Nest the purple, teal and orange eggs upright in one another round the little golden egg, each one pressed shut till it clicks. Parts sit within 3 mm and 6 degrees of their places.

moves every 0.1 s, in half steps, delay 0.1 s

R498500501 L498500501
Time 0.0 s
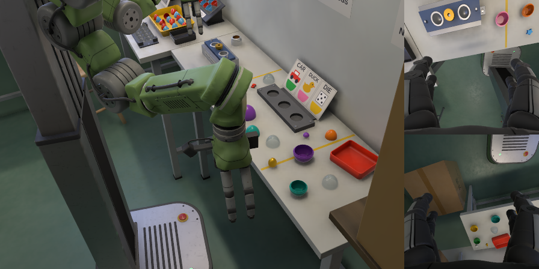C540 R498656390500600500486500599126t518426647i518574647m482574647r482426647e441618436 L476656587500600500515500401126t518574647i518426647m482426647r482574647e427620534

R501500502t500506500i500494500m500494500r500506500 L498500505500498500500
R504502507t500512500i500489500m500489500r500511500 L500500513500496500500
R509504513i500489500m500489500r500511500e502510499 L499498525500494500500
R498500501t500509499i500489499m500489499r500511499 L498500501500500500500
R495496494t500506500i500489500m500489500r500511500
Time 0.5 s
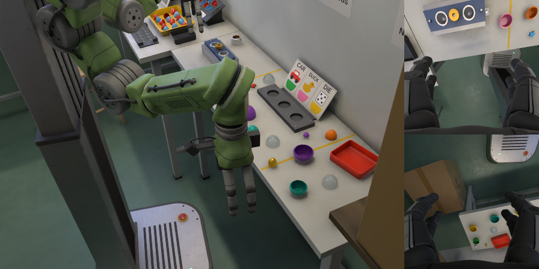C540 R499657392500600500486500599109t518438647i518563647m482563647r482437647e441618436 L476656590500600500518500402126t518574647i518426647m482426647r482574647e428620536

Rt500506500i500489500m500489500r500511500
Rt500506500i500488500m500488500r500512500
Rt500506500i500489500m500489500r500511500
Rt500507500i500489500m500489500r500511500
Rt500508500i500488500m500488500r500512500
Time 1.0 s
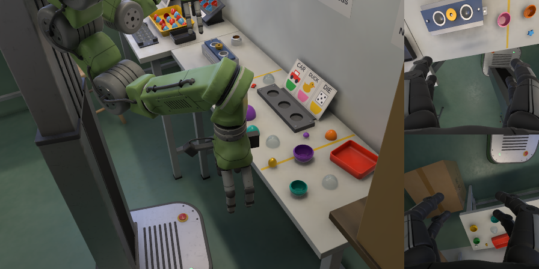C540 R498656391500600500486500599083t518447647i518546647m482546647r482454647e441618436 L476656588500600500516500401126t518574647i518426647m482426647r482574647e428620535

R501500497t500509500i500488500m500488500r500512500e502492499
R510500493t500509500i500488500m500488500r500512500e506490495
R522500487t500509500i500488500m500488500r500512500e518490487
R532498480t500510500i500488500m500488500r500512500e527488478 L499500498e500502500
R543498474t500512500i500494500m500494500r500506500e536486473 Le500504500
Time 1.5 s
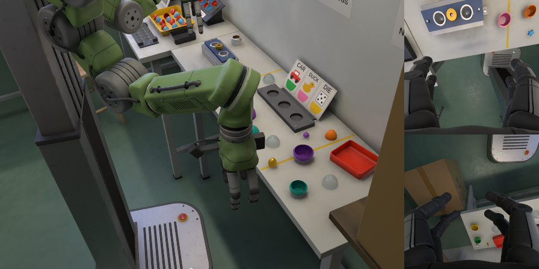C540 R502656389499600500486500599053t518460647i518529647m482529647r482471647e443617434 L476656588500600500516500401126t518574647i518426647m482426647r482574647e428620535

R545500473t500512500i500494500m500494500r500506500
R541500475t500512500
R532498480t500504499i500491498m500491498r500509498
R522498487t500501500i500499500m500499500r500501500
R513498491t500502499i500498499m500498499r500502499
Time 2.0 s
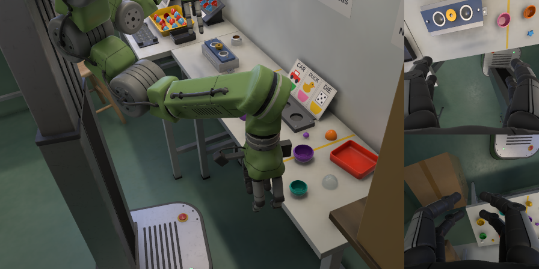C540 R513656383499600500486500599029t518475646i518520646m482520646r482480646e453615427 L476656588500600500516500401126t518574647i518426647m482426647r482574647e428621535

Rt500509498i500492497m500492497r500508497
Rt500503500i500502500m500502500r500498500
Rt500502500i500498500m500498500r500503500
Rt500498501i500506502m500506502r500494502
Rt500499501
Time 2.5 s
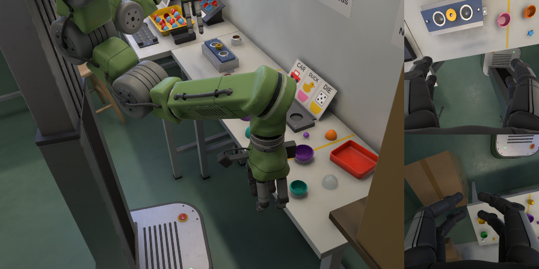C540 R514656382500600500486500599023t518479646i518518646m482518646r482482646e454615426 L476656588500600500516500401126t518574647i518426647m482426647r482574647e428621535

hold
R496498500
hold
hold
hold
R502502508
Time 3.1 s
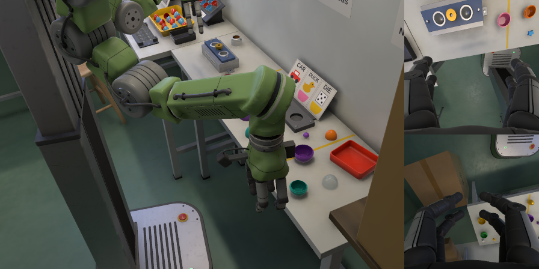C540 R514656382500600500486500599027t518478647i518521646m482521646r482479646e454615426 L476656588500600500516500401126t518574647i518426647m482426647r482574647e428621535

R506504517
R511508528
R515512539
R521518556
R527522569
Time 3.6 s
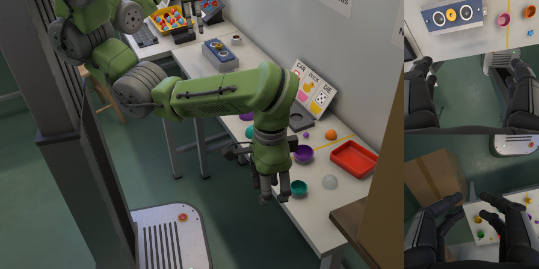C540 R517658389499600500486500599027t518478647i518521646m482521646r482479646e454616428 L476656588500600500516500401126t518574647i518426647m482426647r482574647e428621535

R529526582
R528528589
R524530593502502499500
R519532593
R515532593
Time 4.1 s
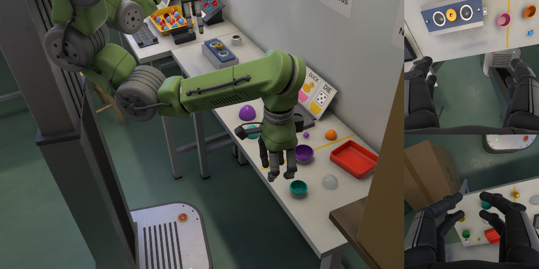C540 R524666412499600499486501599027t518478647i518521646m482521646r482479646e452622432 L476656588500600500516500401126t518574647i518426647m482426647r482574647e428621535

R511532595
R507534595
R502534595
R491538591
R482542585
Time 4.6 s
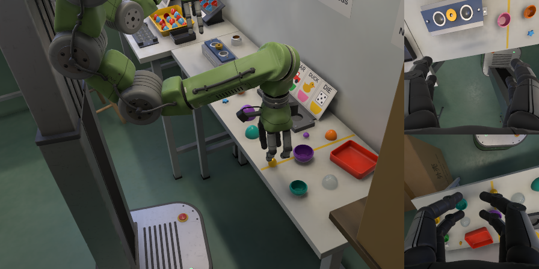C540 R526675437500600499487501599027t518478647i518521646m482521646r482479646e451627436 L476656588500600500516500401126t518574647i518426647m482426647r482574647e428621535

R472546565
R470548544
R478546522
R487538509
R495526503
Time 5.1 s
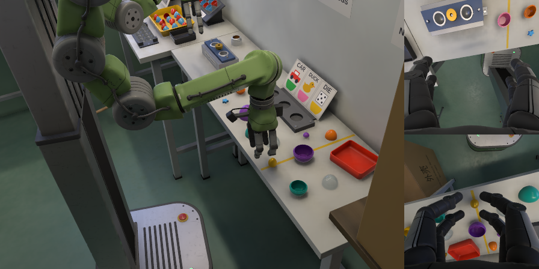C540 R520688451500600500487500599027t518478647i518521646m482521646r482479646e445631437 L476656588500600500516500401126t518574647i518426647m482426647r482574647e428621535

R498516501
hold
hold
hold
hold
R509516505500504500500
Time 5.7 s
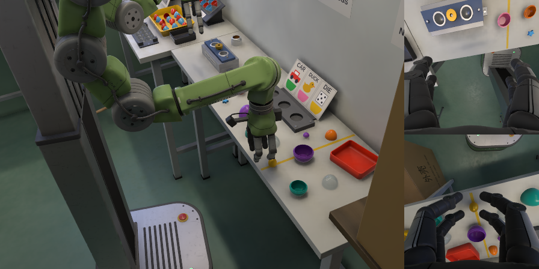C540 R520691451500600500486500599027t518478647i518521646m482521646r482479646e444632436 L476656588500600500516500401126t518574647i518426647m482426647r482574647e428621535

R520534508
R517540507500504500500
R512536505
R504528503
R500520500
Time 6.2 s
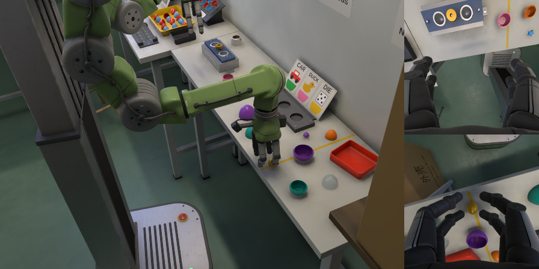C540 R524698453499600500489500599027t518478647i518521646m482521646r482479646e448633437 L476656588500600500516500401126t518574647i518426647m482426647r482574647e428621535

R497512499
R497506499
hold
R499500498
hold
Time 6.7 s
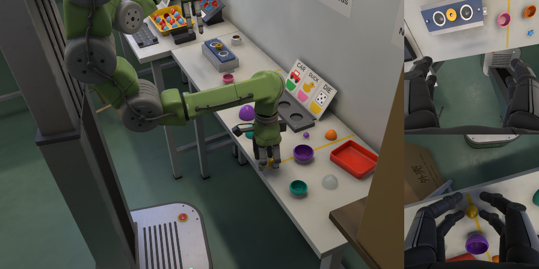C540 R524702453500600500489500599027t518478647i518521646m482521646r482479646e449633437 L476656588500600500516500401126t518574647i518426647m482426647r482574647e428621535

hold
Rm500498501r500502501
hold
Rm500497500r500503500
Rm500496500r500504500
Rm500496499r500504499
Rm500496499r500504499
Rm500496499r500504499
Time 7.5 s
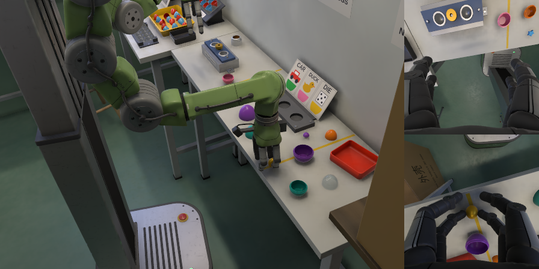C540 R524702453500600500489500599027t518478647i518521646m482518647r482483647e448633437 L476656588500600500516500401126t518574647i518426647m482426647r482574647e428621535

Rm500496499r500504499
hold
hold
Rm500503500r500497500
hold
hold
Rm500503500r500497500
Rm500502500r500498500
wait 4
R497502499
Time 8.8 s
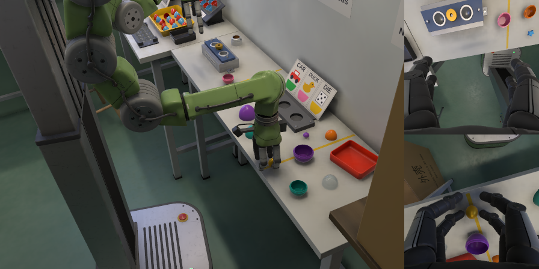C540 R524702453500600500489500599027t518478647i518521646m482521647r482479647e448633437 L476656588500600500516500401126t518574647i518426647m482426647r482574647e428621535

R497504499
R497504499
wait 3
Rm500497500r500503500
hold
Rm500497500r500503500
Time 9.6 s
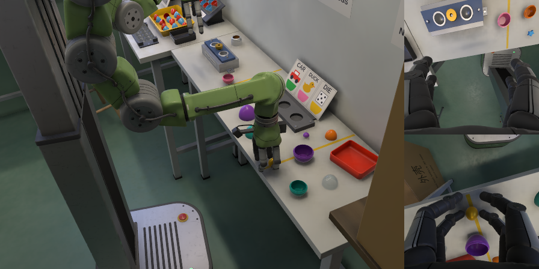C540 R524703453500600500489500599027t518478647i518521646m482521647r482479647e448633437 L476656588500600500516500401126t518574647i518426647m482426647r482574647e428621535

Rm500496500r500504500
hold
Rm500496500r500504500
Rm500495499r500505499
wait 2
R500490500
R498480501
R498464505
